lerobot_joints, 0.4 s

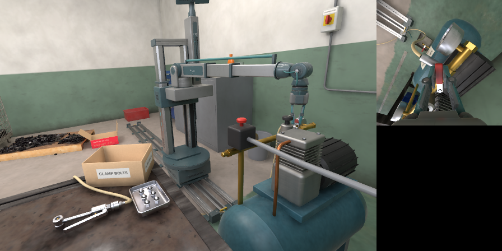R joints -9 88 183 239 0 -88 63, 920 144 92, 0 0 -100, 81 59 0, 14. Torso joints 499. Base. Camera 1453 -700 366, -85 44 -29, 47 88 -7
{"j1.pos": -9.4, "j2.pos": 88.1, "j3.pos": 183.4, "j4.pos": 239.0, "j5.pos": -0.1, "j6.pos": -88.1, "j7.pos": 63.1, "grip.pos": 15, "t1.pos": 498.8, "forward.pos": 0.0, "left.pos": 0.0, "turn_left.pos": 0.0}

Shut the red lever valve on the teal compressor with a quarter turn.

{"j1.pos": -8.5, "j2.pos": 88.1, "j3.pos": 176.4, "j4.pos": 231.2, "j5.pos": 0.0, "j6.pos": -88.4, "j7.pos": 39.1, "grip.pos": 0, "t1.pos": 498.8, "forward.pos": 0.0, "left.pos": 0.0, "turn_left.pos": 0.0}
